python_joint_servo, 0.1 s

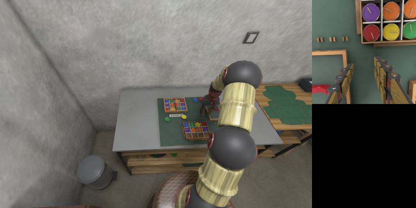R joints 38 33 29 79 0 39 -23, 527 -391 69, -1 0 -100, 27 96 0, 43. Torso joints 236. Base. Camera 51 161 943, 60 -20 -77, -32 -95 0
arm.servo_j([0.667, 0.571, 0.505, 1.385, -0.004, 0.687, -0.393])
arm.gripper.move(0.043)
torso.move(0.236)
base.move(0.000, 0.000, 0.000)

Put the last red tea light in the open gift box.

arm.servo_j([0.651, 0.685, 0.443, 1.243, -0.001, 0.768, -0.379])
